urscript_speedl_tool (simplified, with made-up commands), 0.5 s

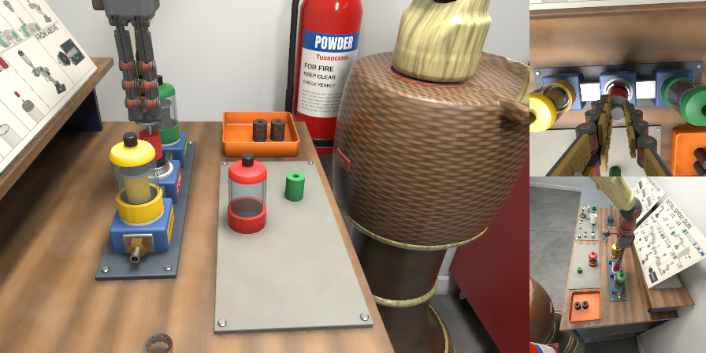R -163 221 539, -1 100 -1, -8 1 100, 16. Camera 1242, 2 53 85, 100 -3 0

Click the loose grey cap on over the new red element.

speedl(in_tool([-0.001, 0.000, 0.038, 0.00, 0.00, 0.00]), a=5)
rq_move(241)
